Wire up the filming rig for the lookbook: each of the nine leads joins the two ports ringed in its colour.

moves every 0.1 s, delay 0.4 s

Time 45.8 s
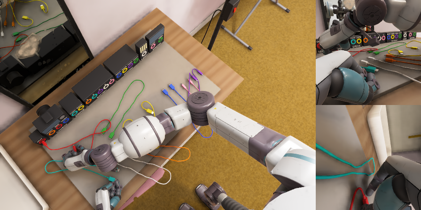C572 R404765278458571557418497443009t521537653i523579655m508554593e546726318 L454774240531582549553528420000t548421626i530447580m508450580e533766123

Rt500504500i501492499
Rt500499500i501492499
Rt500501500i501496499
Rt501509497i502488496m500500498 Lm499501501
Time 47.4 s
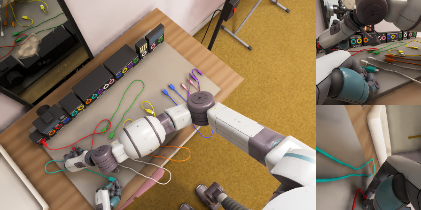C572 R405764276458571557418497443000t521547653i524572655m508554583e546727318 L454774240530582549554528420000t548421626i530447580m507450580e534766123

R500478498i502489497m500502499
R498480500
R498488500e495491504
R499495500
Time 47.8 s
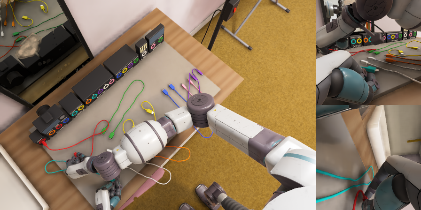C572 R408761269458571557418497443000t521545653i524571655m509555579e546727317 L454774240531582549554528420000t548421626i530447580m507450580e534766123

R499499501
hold
hold
R495496497
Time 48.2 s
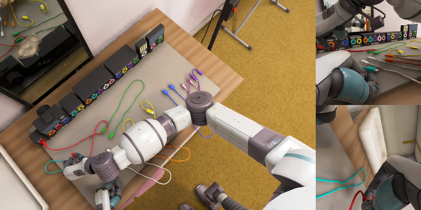C572 R408753269458571557418497443000t521545653i525571655m509556579e544723319 L454774240531582549553528420000t548421626i530447580m508450580e534766123

R492490492
R486482486500499499500
R480476480500498499500
R473467474500497500500t502512496i501489496
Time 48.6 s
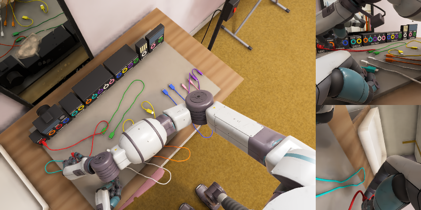C572 R408752269458571557418497443000t521545653i525571655m509556579e543723319 L454774240531582549553528420000t548421626i530447580m508450580e533766123

R470463470500497500500t502511497
R471464474500496500500i501490497e466469488
R476471481500496500500e472459499
R483481494500496500500t503513496i502489496e484464507
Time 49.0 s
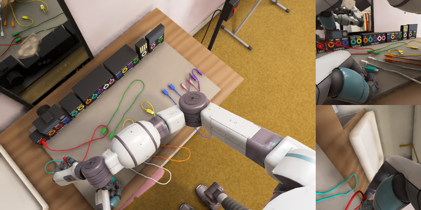C572 R400741261457571556419498441000t521545653i524571655m509556579e533718314 L454774240531582549553528420000t548421626i530447580m508450580e534766123

R490491505500496500500t503515495i503486495e495474512 Lm500501501
R500505519499497500500t503517494i503484494e508482521
R507515531499497500500t502515495i502487495e519492527
R513524543499496500500t502517494i502484494
